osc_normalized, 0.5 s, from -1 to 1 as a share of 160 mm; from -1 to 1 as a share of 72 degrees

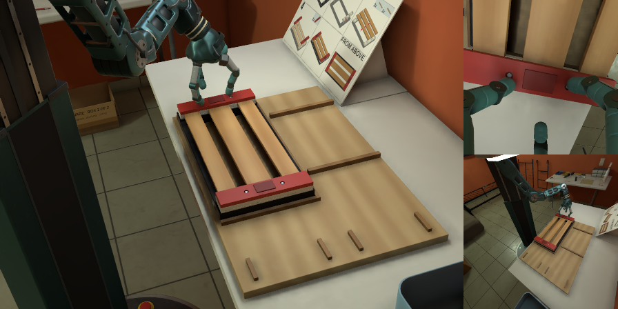R 73 439 880, 1 -2 -100, -91 -42 0, 73, tips 0 -44 152, 39 23 153, -38 22 153. Base. Camera 700 -623 1590, -39 70 -59, 90 43 -7

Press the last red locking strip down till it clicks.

[-0.002, 0.002, 0.136, 0.001, 0.002, 0.003, 0.01, 0.000, 0.009, -0.005, 0.045, 0.022, -0.016, 0.000, 0.000, 0.000, 0.000, 0.000, 0.000]
